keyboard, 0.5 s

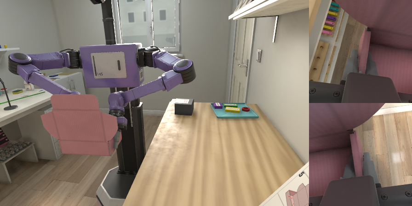R -419 437 750, -9 79 -61, -99 0 15, 13. L -202 436 716, -9 79 -61, -99 0 15, 13. Base. Camera 1305, -2 33 94, 100 5 0

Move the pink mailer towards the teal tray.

R> x9 L> d1 w1 x9 B -3 0 13.4
